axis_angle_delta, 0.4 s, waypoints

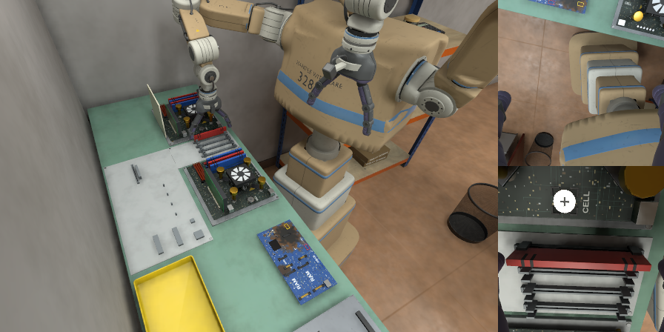R 296 -316 35, 0 0 -100, -97 25 0, 126, tips 0 -78 144, 0 79 144. L 279 152 352, 0 0 -100, 0 -100 0, 126, tips 0 75 146, 0 -74 147. Base. Camera 796 401 719, -50 -50 -71, -73 68 3

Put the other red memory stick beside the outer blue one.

right position: 0.0 0.0 0.0; rotation: 0.01 0.72 -0.69 0.7; gripper: 11.6; thumb: 0.0 0.1 0.0; index: 0.0 -1.2 0.4
left position: 0.0 0.0 0.0; rotation: -0.81 -0.58 -0.10 0.1
base: 0.0 0.0 0.0
